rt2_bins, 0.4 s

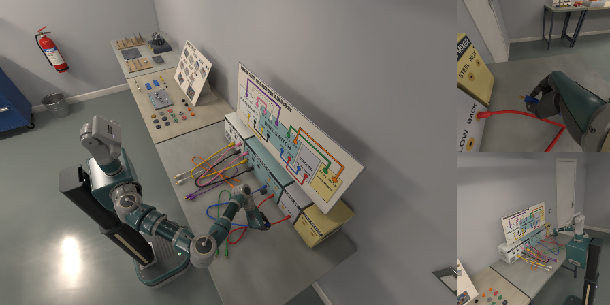R 592 -429 949, 54 -25 -80, -45 -89 -3, 4, tips 17 33 124, 16 58 125, 7 45 62, -10 43 56, -22 42 51. Base. Camera 222 -699 1979, 32 57 -76, 88 -48 1

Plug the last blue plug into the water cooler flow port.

0 150 166 115 131 134 188 255 128 125 129 127 131 130 128 128 128 128 128 128 128 128 128 128 128 128
